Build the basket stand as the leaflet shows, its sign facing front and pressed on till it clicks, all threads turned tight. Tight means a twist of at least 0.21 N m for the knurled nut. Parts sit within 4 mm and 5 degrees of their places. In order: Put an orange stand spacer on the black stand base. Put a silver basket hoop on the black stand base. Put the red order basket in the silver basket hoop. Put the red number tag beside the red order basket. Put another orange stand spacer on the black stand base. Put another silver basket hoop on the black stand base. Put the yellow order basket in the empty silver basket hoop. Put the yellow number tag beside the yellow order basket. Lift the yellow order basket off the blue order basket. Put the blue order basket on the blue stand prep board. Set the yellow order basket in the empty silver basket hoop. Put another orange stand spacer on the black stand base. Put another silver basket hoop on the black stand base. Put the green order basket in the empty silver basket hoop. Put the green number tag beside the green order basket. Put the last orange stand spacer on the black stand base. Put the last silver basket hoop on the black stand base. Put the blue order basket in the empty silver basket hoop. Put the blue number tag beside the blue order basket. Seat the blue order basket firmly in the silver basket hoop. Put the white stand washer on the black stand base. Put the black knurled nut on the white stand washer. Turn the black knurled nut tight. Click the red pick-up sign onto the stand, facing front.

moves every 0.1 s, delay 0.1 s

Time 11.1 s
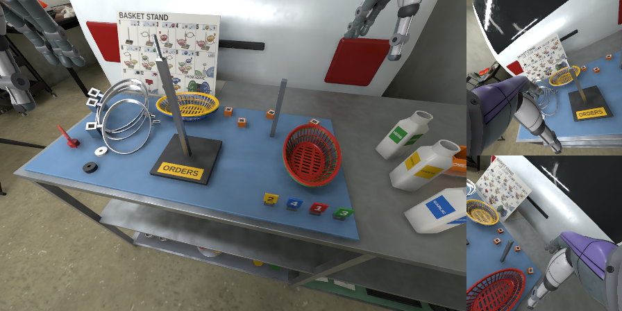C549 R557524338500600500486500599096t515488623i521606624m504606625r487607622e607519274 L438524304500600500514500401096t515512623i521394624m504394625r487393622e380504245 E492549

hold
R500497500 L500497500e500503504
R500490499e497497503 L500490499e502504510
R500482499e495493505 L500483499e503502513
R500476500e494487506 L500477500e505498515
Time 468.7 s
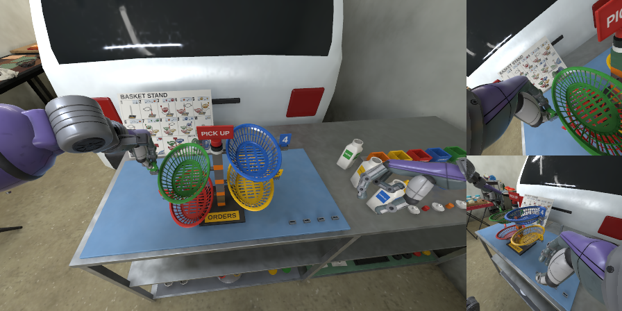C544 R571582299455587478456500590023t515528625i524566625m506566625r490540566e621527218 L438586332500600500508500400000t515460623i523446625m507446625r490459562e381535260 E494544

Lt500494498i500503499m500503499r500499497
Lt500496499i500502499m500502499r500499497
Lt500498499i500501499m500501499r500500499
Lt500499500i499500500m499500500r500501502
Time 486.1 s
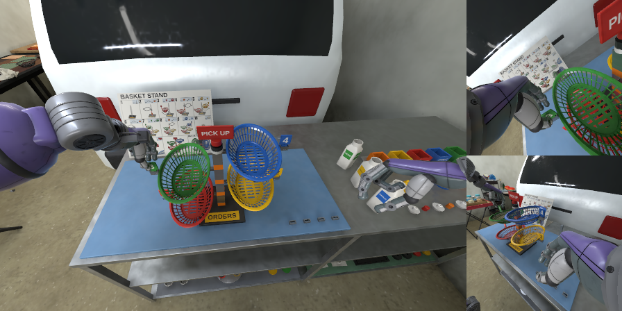C544 R571582299455587478456500590019t515530624i524564626m506564625r490540566e620521220 L438585333500600500509500400022t515471624i523434625m506434625r490460566e381537260 E494544

L500501500
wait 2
Lt500496500i500504500m500505500
hold
Li500504500
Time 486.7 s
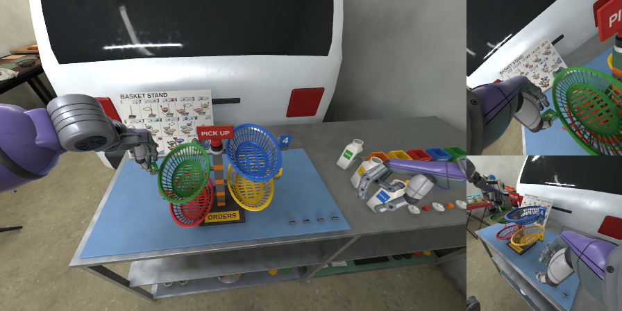C544 R571582299455587478456500590019t515530624i524564626m506564625r490540566e620521220 L438586333500600500509500400021t515471624i523435625m506435625r490460566e381537260 E494544

Lt500497500i500504500m500505500
Lt500497500i500504500m500505500
Li500504500
Lt500497500i500504500
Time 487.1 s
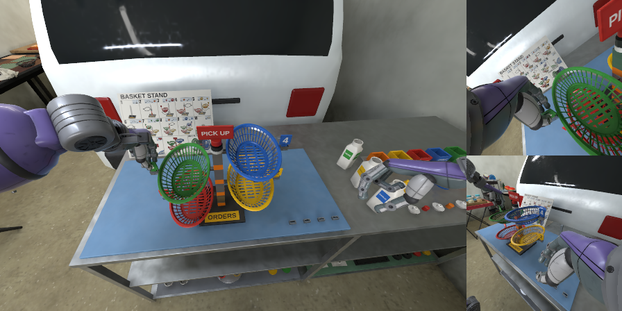C544 R571582299455587478456500590019t515530624i524564626m506564625r490540566e620521220 L438586333500600500509500400010t515466624i523440625m506442625r490460566e381537260 E494544

Lt500497500
Lt500496499i500502499m500503499
Lt500500501i500501500m501500500
Lt500499500i500501500m500501500
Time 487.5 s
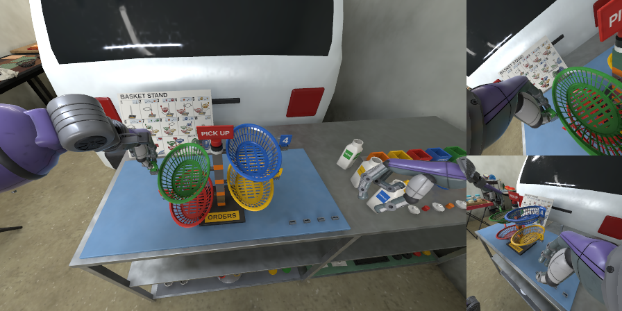C544 R571582299455587478456500590019t515530624i524564626m506564625r490540566e620521220 L438586333500600500509500400004t515463624i523444625m506444625r490460566e381537260 E494544

Lt501494498i500504499m500503499r500500498
Lt501488496i499506498m499505498r500500497
Lt501491497
Lt500494498i499504499r500500497
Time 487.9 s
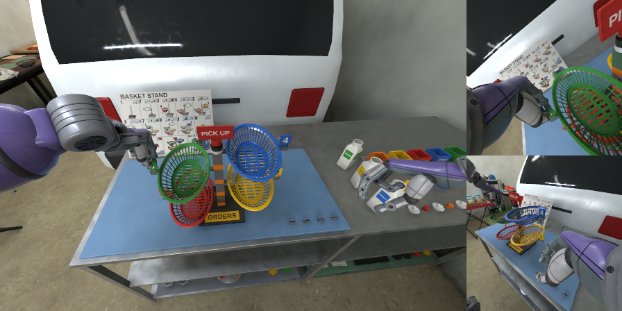C544 R571582299455587478456500590019t515530624i524564626m506564625r490540566e620521220 L438586333500600500509500400001t515461624i524446625m506446625r490460564e381537260 E494544

Lt500497499i500502499m500502499r500500499
Lt501500500i501500500m501500500r500500501
Lt500501500i500499500m500499500r500500502
Lt500502500i500498500m500498500
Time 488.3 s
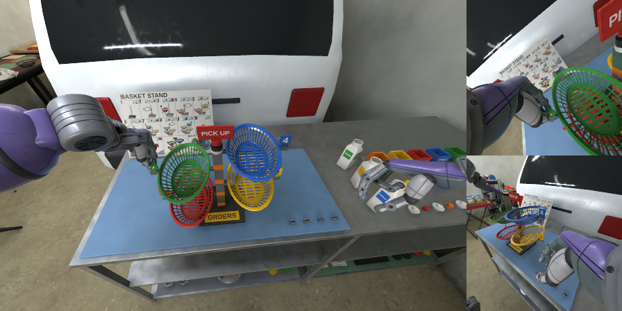C544 R571582299455587478456500590019t515530624i524564626m506564625r490540566e620521220 L438586333500600500509500400001t515462624i524446625m506446625r490460562e381537260 E494544

Lt500502500i500497500m500497500
Lt500503500i500496500m500497500
Lt500506500i500492500m500492500r500500501
Lt500506500r500500502
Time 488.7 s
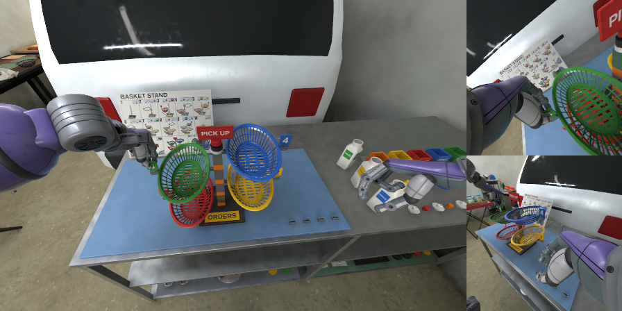C544 R571582299455587478456500590019t515530624i524564626m506564625r490540566e620521220 L438586333500600500509500400007t515464624i524443625m506443625r490460564e381537260 E494544

hold
hold
hold
Lt500501501
hold
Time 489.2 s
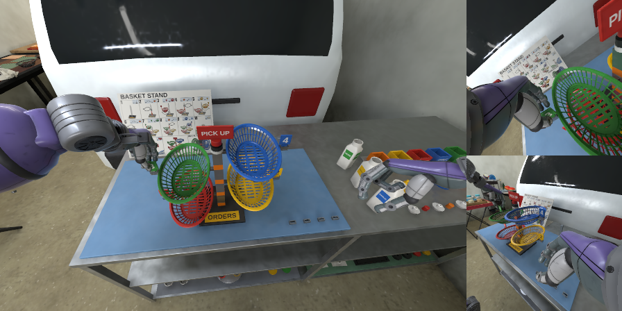C544 R571582299455587478456500590019t515530624i524564626m506564625r490540566e620521220 L438586333500600500509500400019t515470624i524436625m506436625r490460566e381537260 E494544

hold
L500494500
L500487499e498491499
L497482495500501498500
L492482489499502496500
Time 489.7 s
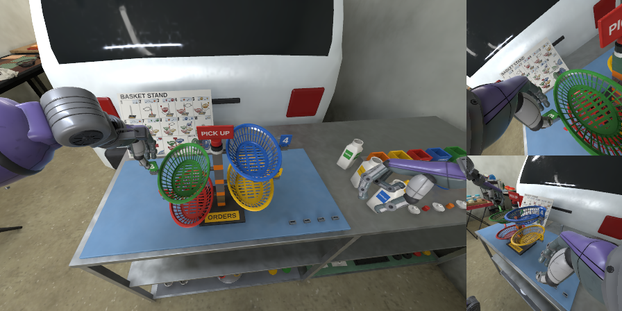C544 R571582299455587478456500590019t515530624i524564626m506564625r490540566e620521220 L438582332500600500508500400020t515471625i524436625m506436625r490460566e381535260 E494544

L484488478499504494500
L478496468499506491500
L474502462499507488500
L473503460499508487500
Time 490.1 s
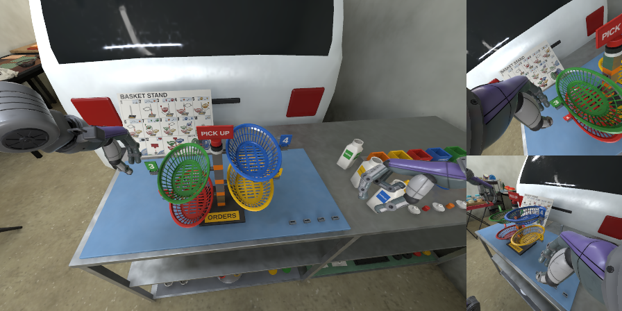C544 R571582299455587478456500590019t515530624i524564626m506564625r490540566e620521219 L431578321511599499501498400020t515471625i524436625m506436625r490460566e374533246 E494544

L473504459499508488500
L472505459498508488500
L472505459498508487500
L471505459499507487500
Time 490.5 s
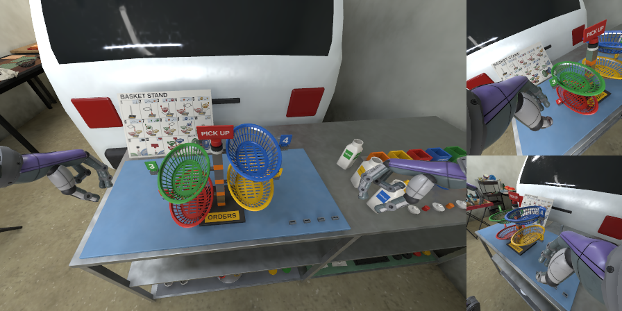C544 R571582299455587478456500590019t515530624i524564626m506564625r490540566e620521220 L419580304529596494489498401020t515471625i524436625m506436625r490460566e369530218 E494544

L472505460499507487500e508494453
L473505462498507488500
L479504470499506490500
L486504479499504493500
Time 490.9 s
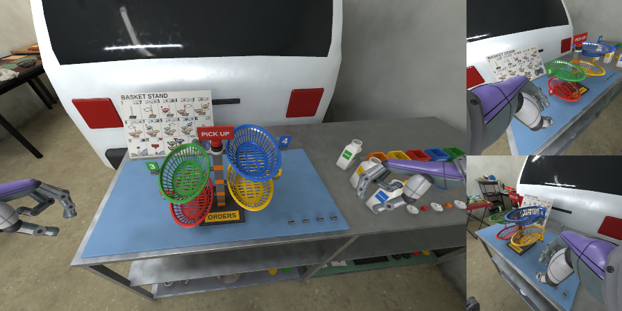C544 R570582300455587478456500590019t515530624i524564626m506564625r490540566e621522221 L409582289543590490480499402020t515471625i524436625m506436625r490460566e372528198 E494544

L493501489499503497500
hold
hold
hold
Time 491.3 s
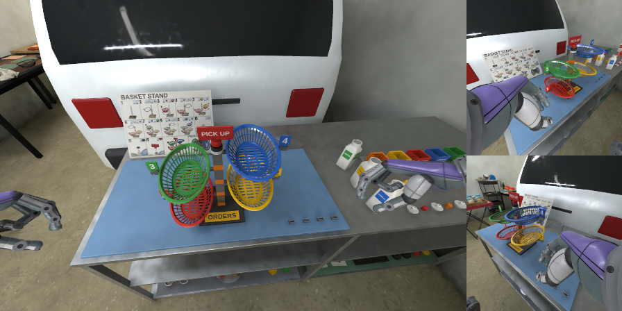C544 R570582300455587478456500590019t515530624i524564626m506564625r490540566e620522220 L406583283548587488475500403020t515471625i524436625m506436625r490460566e373528193 E494544

Rt500495500i500505500m500505500 Lt500505500i500494501m500494501
Rt500489500i500511500m500511500 Lt500511500i500489501m500489501
Rt500484500i500516500m500516500 Lt500516499i500484500m500484500
Rt500482500i500518500m500518500 Lt500518500i500482500m500482500
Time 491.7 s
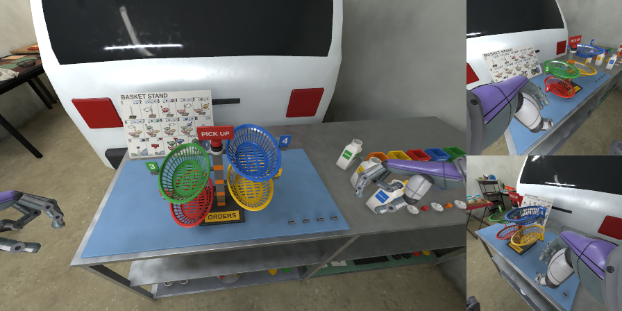C544 R570582300455587478456500590033t515523624i524571626m506571625r490540566e620522220 L406583283548587487475500403034t515477625i524429626m506428626r490460566e373528194 E494544

Rt500482500i500517500m500517500 Lt500517500i500483500m500483500
Rt500488500 Li500489500m500489500
hold
hold
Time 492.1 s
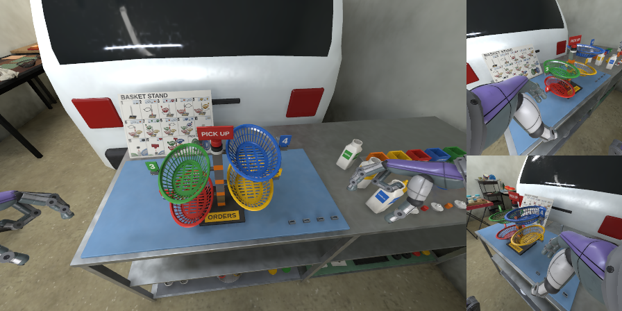C544 R570582300455587478456500590071t515504625i524590626m506590626r490540566e620522220 L406583283548587487475500403071t515496625i524410626m506410626r490460566e373528194 E494544

hold
hold
hold
hold
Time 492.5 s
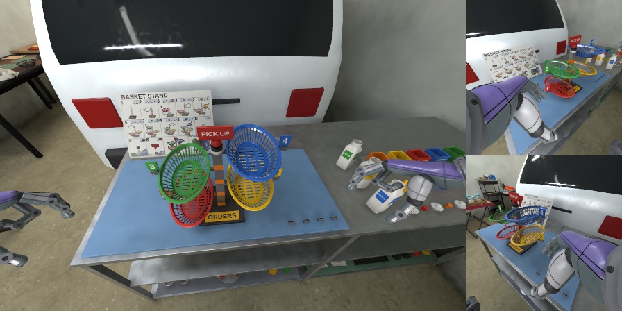C544 R570582300455587478456500590073t515503625i524591626m506591625r490540566e620522220 L406583283548587487475500403073t515497625i524409626m506409625r490460566e373528194 E494544

hold
hold
hold
hold
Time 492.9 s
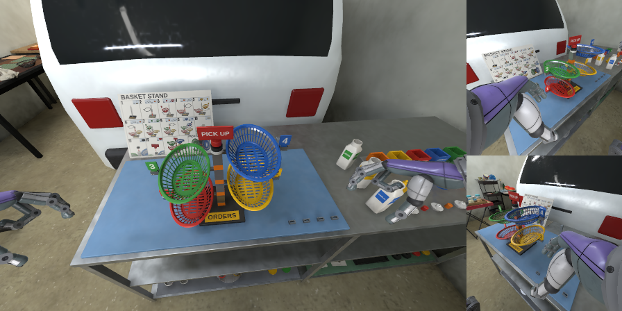C544 R570582300455587478456500590073t515503625i524591626m506591625r490540566e620522220 L406583283548587487475500403073t515497625i524409626m506409625r490460566e373528194 E494544

done
